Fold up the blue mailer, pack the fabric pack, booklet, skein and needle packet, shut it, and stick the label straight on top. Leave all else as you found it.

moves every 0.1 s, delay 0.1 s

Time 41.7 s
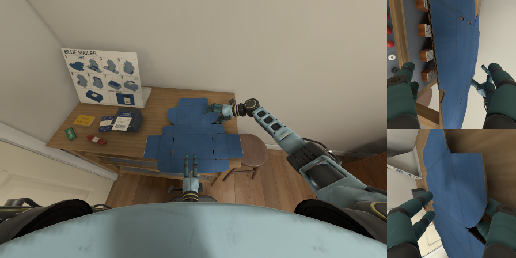C558 R522645364419553523551585485057t519463631i519537631m481537631r481463631e585594279 L496656295499549587501413549112t518566631i519434632m481434631r481566631e422616240 E500558

L519523512470501499500
L511521506484501499500i500500499
L504520501
Rm500500499 L500520500
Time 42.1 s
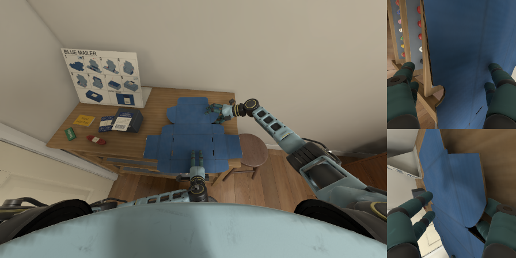C558 R522645364419553524551585485057t519463631i519537631m481537632r481463631e585594279 L502664298500570571501429570112t518568630i519434631m481434631r481568630e427617242 E500558

L499515499r500497501
L499510500t500493502i500507502m500507502r500489504
L499507501t500489505i500510504m500510503r500483507
Li500509503r500482507
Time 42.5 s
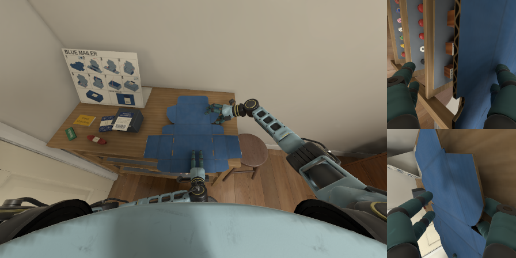C558 R522645364418553524551585485057t519463631i519537631m481538631r481463631e585594280 L502667298500569573500427569112t518574627i519437632m481437632r481575627e428617243 E500558

Rm500498500
R500499500502500501500t500501500i500498500r500502500 Lr500484507
R499497498510499507500t500505500i500493500m500493500r500507500 Lr500484506
R499494496520498514500t500508499i500487499m500487499r500513499
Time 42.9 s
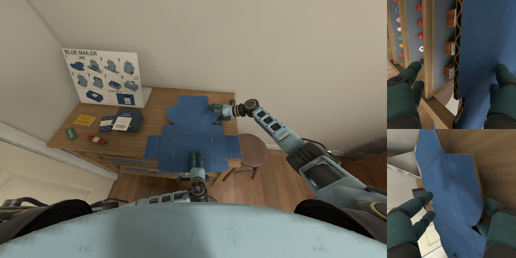C558 R522645364417550525549586489054t519465631i519535631m481538631r481465631e585595279 L502667298500568573500427568112t518574627i519444634m481444634r481574627e428617243 E500558

R499492495527497519500t500513497i500481496m500479496r500519496
R499490493530496520500t500501500i500500501m500499500r500501500
R498485487533493518500t500498501i500504501m500498501
R497480480537489514500t500498501i500502501m500500501r500497501
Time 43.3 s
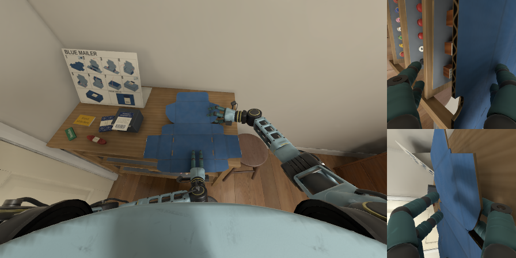C558 R521640362408520532528593523042t519471631i519529631m481532631r481474630e580602273 L502667299500568573500427568112t519574627i519444634m481444634r481574627e428617243 E500558

R493479473540485509500t500506499i500489498m500489499r500508499e494507493
R490482468542482504500t500512497i500480495m500481496r500517496
R491488466543481499500t500515496i500474492m500475493r500523493
R495495465543482496500t500510497i500481494m500480494r500516494
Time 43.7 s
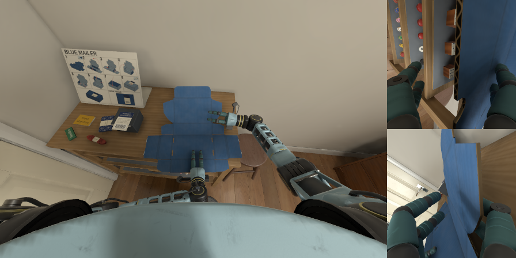C558 R519634353402502521515575564024t519479629i519520629m481524630r481484629e579604271 L502667298500568573500427568112t519574627i519444634m481444634r481574627e428617243 E500558

R499502465541485493500t500506499i500487496m500484495r500511496
R502507468539488491500t500501500i500497499m500493498r500501500
R503509474537489489500t500501500i500497499m500493497r500501500
R503511480536489488500t500502499i500496498m500492496r500503498
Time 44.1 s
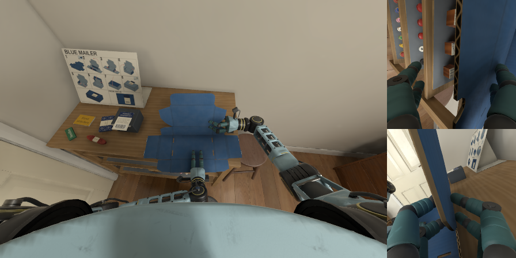C558 R519635340400506504506527596003t519487627i519506625m481512627r481495625e581606266 L502667299500568573500427568112t519574627i519444634m481444634r481574627e428617243 E500558

R502510481533492487500r500504498
R501509479530496488500t500509498i500488496m500486495r500511496
R500508478529497492500e516503474
R500509478529496496500m500487495r500512495
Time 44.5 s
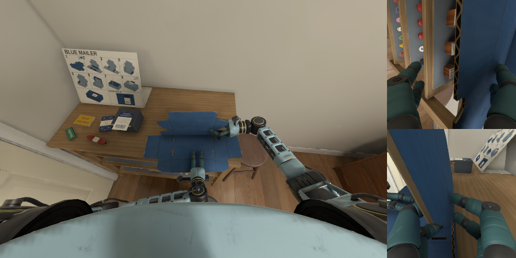C558 R519638333402520502500488599000t519490627i519504625m481510627r481496626e586607260 L502667299500568573500427568112t519574627i519444634m481444634r481574627e428617243 E500558

R499512480529493497500m500485493r500512494
R499513482528491496500t500507497i500490495
R499513485525490495500
R499513488523489493500t500508497
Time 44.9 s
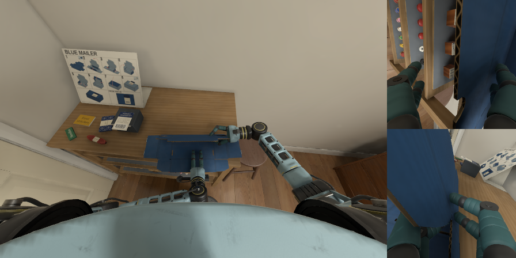C558 R519642327403523500489454588000t519489628i519503626m481510627r481496626e588608255 L502667299500568573500427568112t519574627i519444634m481444634r481574627e428617243 E500558

R499512491520489492500
R499511493517489492500
R499509495510492494500
Rm500485493
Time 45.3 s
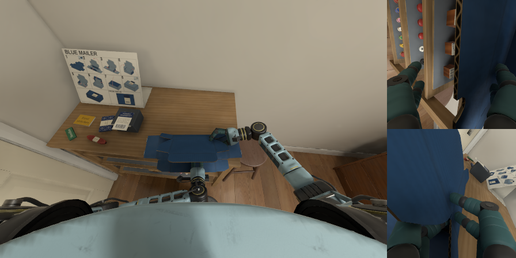C558 R520644324405531496476438574000t519490628i519504626m481511627r481496626e588607255 L502667299500568573500427568112t519574627i519444634m481444634r481574627e428617243 E500558

hold
hold
Ri500488494r500510494
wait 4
R498505499496501500500
R498499505484508505500
R499492512470515510500
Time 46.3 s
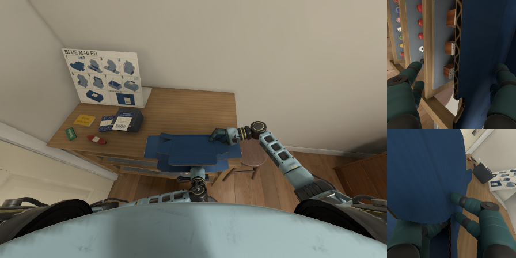C558 R520644324406533495474437573000t519490628i519505626m481511627r481497626e588607255 L502667299500568573500427568112t519574627i519444634m481444634r481574627e428617243 E500558

R499488520457519510500m500483492
R499487527451518507500i500491495
R499490531448512503500m500484493
R499495533449507501500i500492496
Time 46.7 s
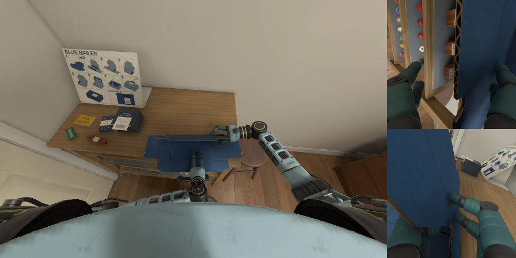C558 R519639331402521501496478598000t519489628i519503626m481511627r481496626e586607260 L502667299500568573500427568112t519574627i519444634m481444634r481574627e428617244 E500558

R499500532458503500500
R499503527469502499500t500506498i500493497m500488495r500508496
R499505517482501498500t500502500i500498499m500497499r500504499
R499504509t500499500i500501499m500503500r500500499
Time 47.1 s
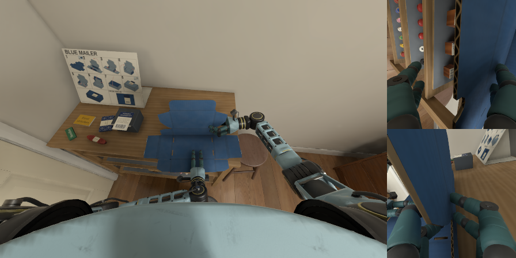C558 R520638340402519494499525597000t519490628i519504626m481509627r481494627e581603272 L502667299500568573500427568112t519574627i519444634m481444634r481574627e428617243 E500558

Rt500496500i500502499m500505500r500499499
Rt500494500i500504500m500507500r500497499
Rt500489502i500515503m500511502r500485502
Rt500490502i500520504m500510503r500481503
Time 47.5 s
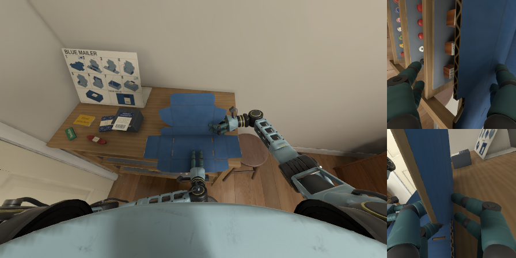C558 R519639341402520494500529596007t519485628i519508626m481514627r481491627e580602273 L502667299500568573500427568112t519574627i519444634m481444634r481574627e428617243 E500558

Rt500493502i500515504m500508503r500486503
Rt500496501m500505502r500493502
Rm500504501
Rr500499501
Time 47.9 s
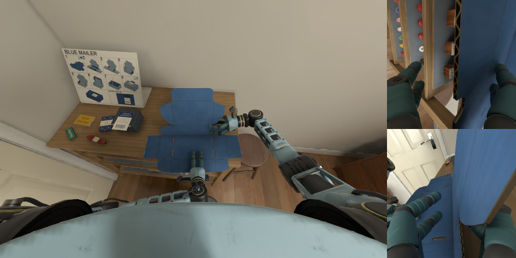C558 R519639341402520494500529596033t519476631i519525631m481523631r481475630e580602273 L502667299500568573500427568112t519574627i519444634m481444634r481574627e428617243 E500558

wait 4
R499501500
hold
hold
hold
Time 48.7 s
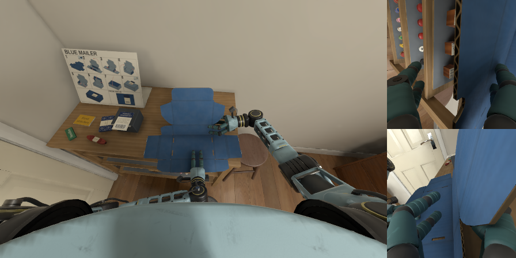C558 R519639341402520494500529596034t519475631i519525631m481525631r481475631e580602273 L502667299500568573500427568112t519574627i519444634m481444634r481574627e428617243 E500558

R515497500e509495500
R531494500e516492500
R544491501
R546491501
R546490501
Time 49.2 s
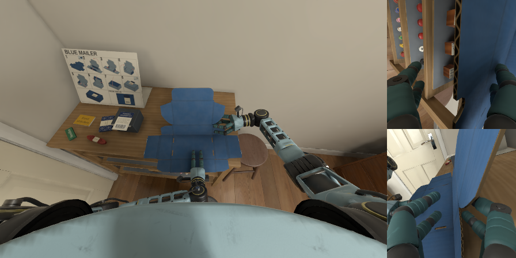C558 R530637342402520494500529596034t519475631i519526631m481525631r481475631e586599273 L502667299500568573500427568112t519574627i519444634m481444634r481574627e428617243 E500558

R543491499501499499500t500496500i500504500m500504500r500496500
R530491494508498494500
R515491488517495489500t500494500i500506500m500506500r500494500
R501491483523493485500t500495500i500505500m500505500r500495500
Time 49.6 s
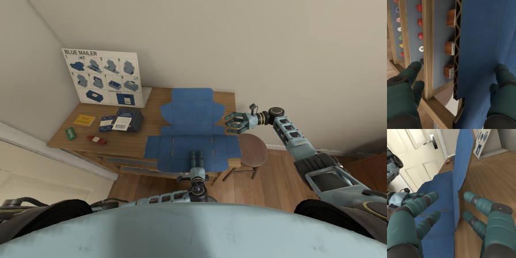C558 R543634341403522494500526596039t519472631i519528631m481528631r481473631e590597272 L502667299500568573500427568112t519574627i519444634m481444634r481574627e428617243 E500558

R494491481524491484500t500494500i500506500m500506500r500494500
R489493481523490483500t500494500i500506500m500506500r500494500
R486495482523489483500t500495500i500506500m500506500r500494500
R484497484522487484500t500494500i500506500m500506500r500493500
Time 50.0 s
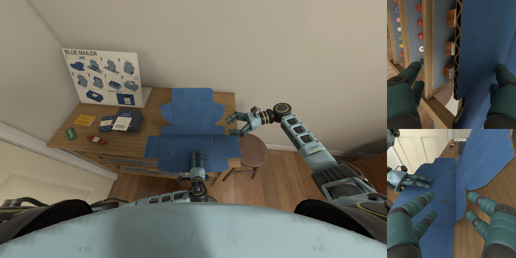C558 R542632335410543495493499600052t519466631i519534631m481534631r481466631e599596263 L502667299500568573500427568112t519574627i519444634m481444634r481574627e428617243 E500558

R483499485521486484500t500495500i500505500m500506500r500494500e512491493
R483502487520485484500t500494500i500507500m500507500r500493500
R483504488520484483500t500495500
R482506490519483483500t500493500i500507500m500507500r500493500
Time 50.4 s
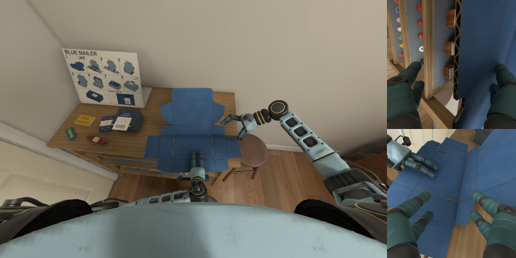C558 R536632329423564495472474592067t519458631i519542631m481542631r481458631e604593260 L502667299500568573500427568112t519574627i519444634m481444634r481574627e428617243 E500558

R482507491518482483500
R481508493517481483500t500493500i500507500m500507500r500493500
R481508495516480483500t500496500
R481508497515480483500t500493500i500508500m500508500r500492500
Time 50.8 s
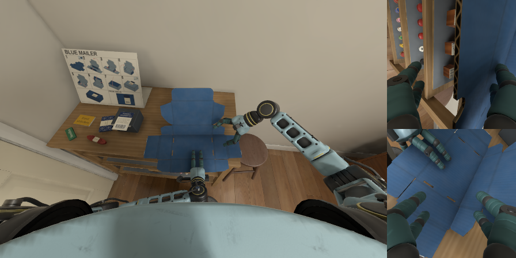C558 R530635326440580496446463576082t519450631i519548631m481548631r481452631e602592264 L502667299500568573500427568112t519574627i519444634m481444634r481574627e428617243 E500558

R480508498514480483500t500496500i500505500m500505500r500495500
R479508499512479482500t500493500i500508500m500508500r500492500
R478508500511478482500i500505500m500505500r500495500
R478507501510477482500t500493500i500508500m500508500r500492500
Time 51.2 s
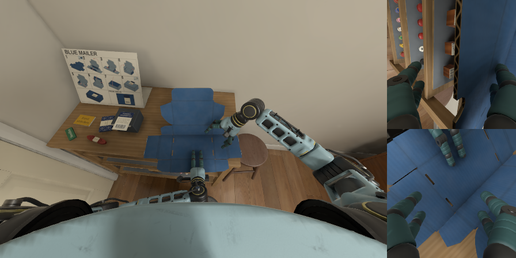C558 R524639325459591497422467553096t519443631i519556631m481556631r481444631e596593271 L502667299500568573500427568112t519574627i519444634m481444634r481574627e428617243 E500558

R478507502509477482500i500505500m500505500r500495500
R478508502507477482500t500493500i500507500m500507500r500493500
R479509501506476482500
R483513501505476482500
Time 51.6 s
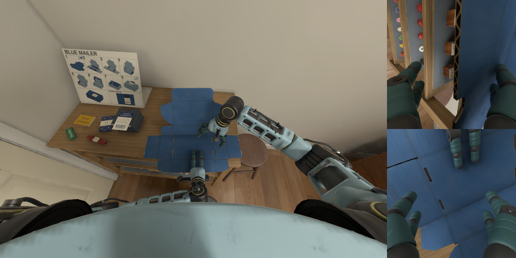C558 R517642326481598498405482525112t519435631i519564631m481564631r481436631e585593281 L502667299500568573500427568112t519574627i519444634m481444634r481574627e428617243 E500558

R488516500504478483500 L499504500
R493520500502485488500 L499496500
R497523500 L497486500
R499525500 L486477498502500500500
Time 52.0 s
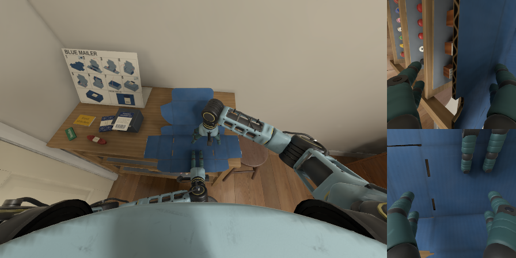C558 R513647326499600500400499501112t519434631i519566631m481566631r481434631e579592285 L502666299500569573500427569112t518572628i519444634m481444634r481572628e428617243 E500558

R500524498 L474471495509500500500i500502500m500502500
R499516498 L465469493514500500500t500502499i500490497m500490497r500504499
L462469494516499500500t500503499
L467474497514499500500
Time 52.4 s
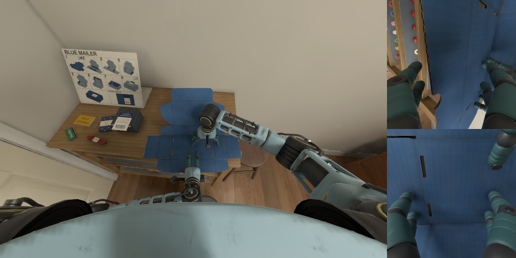C558 R513652327500600501400500500112t519432630i519566631m481566631r481433631e577594286 L493656298501561579500421561108t518564631i519440633m481440633r481562632e416614242 E500558

Rt499502501r500502501 L480484499
R500501501500500500500 L501501501499500500500
Rt499503502m500501500r500503501
Rt500503502r500503501 L507505502
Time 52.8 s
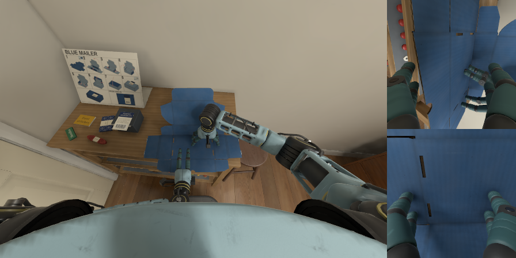C558 R513652327500600500400500500112t518433630i519566631m481565631r481433631e577594285 L488652297501556583500417556112t518566631i519434631m481434631r481566631e413613241 E500558

Ri500501500r500503501
Rt500503501r500503501
L499499499501500500500
R500507499 L489491498505500500500
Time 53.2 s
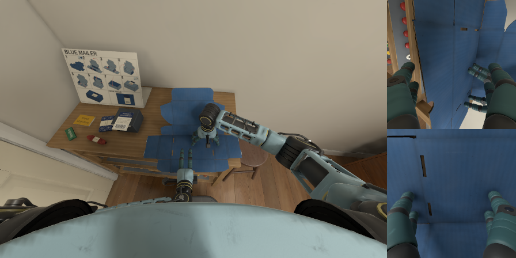C558 R513652327500600500400500500112t519433631i519566631m481566631r481434631e577594285 L489652297501557582500418557112t518566631i519434631m481434631r481566631e414613240 E500558

R500513497t500503501 L476481497511499500500
R500515497 L474480496512499500500
R500515497499500500500 L483487498
Rr500503502
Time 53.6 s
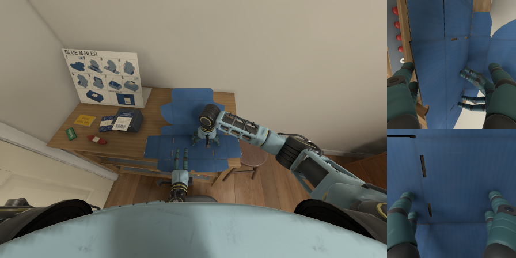C558 R513652327500600501400500499112t519433631i519567631m481567631r481433630e577594286 L482647297500548588499412548112t518566631i519434631m481434631r481566631e407610240 E500558

Ri500499501m500499501
Rt500505502r500504502
hold
hold
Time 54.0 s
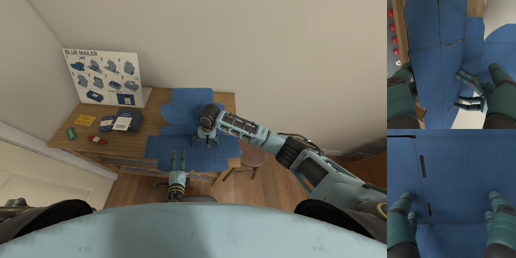C558 R513652327500600501400500499112t519433631i519567631m481567631r481433631e577594286 L482646297500547588500412547112t518566631i519434631m481434631r481566631e407610240 E500558

Ri500498500 L500500502
Rt500505501 L500501504
Rr500505501
Rt500506502r500505502
Rm500498500 Lm500501500
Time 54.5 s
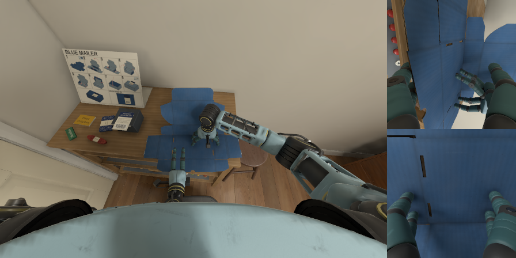C558 R513652327500600501400500499112t519433630i519567630m481567631r481433631e577594286 L482646297500547588500412547112t518566631i519434631m481433631r481566631e407610240 E500558

hold
hold
Ri500497502m500497501 L500491499i500501500
L499481497
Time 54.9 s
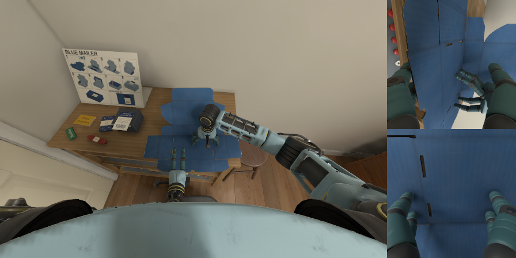C558 R513652327500600501400500499112t519433630i519567630m481567630r481433631e577594286 L482645297500547588500412547112t518566631i519433631m481433631r481566631e407610240 E500558

Rr500506502 L499473499
Rt500507503 L500472503m500502501
Ri500496502m500497502 L500472509
L500474514i500504502m500504502
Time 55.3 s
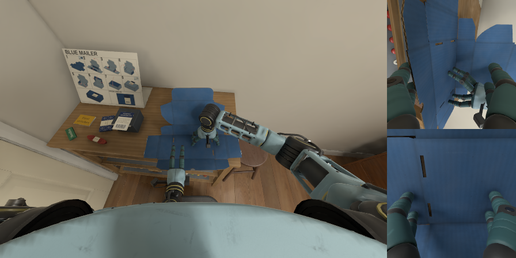C558 R513652327500600501400500499112t519433631i519567631m481567630r481433631e577594286 L481636297500547588500412547112t518566631i519431630m481431630r481566631e406610240 E500558

Rm500496502 L500477519m500505502
L500481523m500506502
Rt500507503i500495502 L500487527i500506503m500507503
Rr500506503 L500493530i500507503
